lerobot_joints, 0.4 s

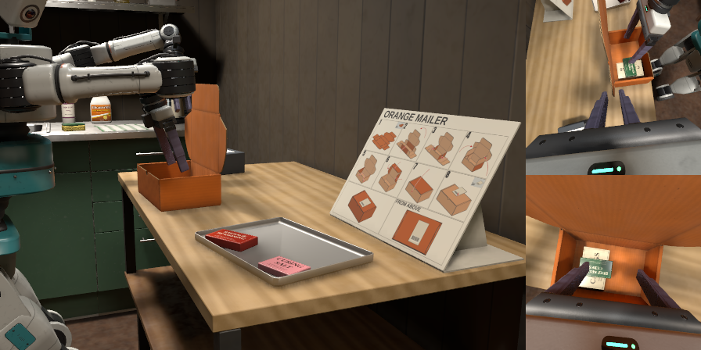R joints 94 26 -89 111 76 -91 92, 461 -68 924, 31 -3 -95, -11 -99 0, 113. L joints 104 28 -88 55 122 -94 -64, 574 133 1064, -6 -47 -88, -99 11 1, 27. Torso joints 319. Base. Camera -113 -1413 1169, 53 83 -19, 84 -54 0
{"right_j1.pos": 93.8, "right_j2.pos": 25.7, "right_j3.pos": -89.4, "right_j4.pos": 111.2, "right_j5.pos": 75.6, "right_j6.pos": -91.3, "right_j7.pos": 91.8, "right_grip.pos": 88, "left_j1.pos": 104.3, "left_j2.pos": 28.1, "left_j3.pos": -87.7, "left_j4.pos": 54.5, "left_j5.pos": 121.7, "left_j6.pos": -94.0, "left_j7.pos": -64.4, "left_grip.pos": 21, "t1.pos": 319.2, "forward.pos": 0.0, "left.pos": 0.0, "turn_left.pos": 0.0}

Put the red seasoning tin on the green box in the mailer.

{"right_j1.pos": 94.0, "right_j2.pos": 45.6, "right_j3.pos": -86.8, "right_j4.pos": 123.6, "right_j5.pos": 77.8, "right_j6.pos": -90.8, "right_j7.pos": 80.0, "right_grip.pos": 86, "left_j1.pos": 104.4, "left_j2.pos": 28.0, "left_j3.pos": -87.7, "left_j4.pos": 54.5, "left_j5.pos": 121.7, "left_j6.pos": -94.0, "left_j7.pos": -64.4, "left_grip.pos": 21, "t1.pos": 319.2, "forward.pos": 0.0, "left.pos": -0.1, "turn_left.pos": 0.0}
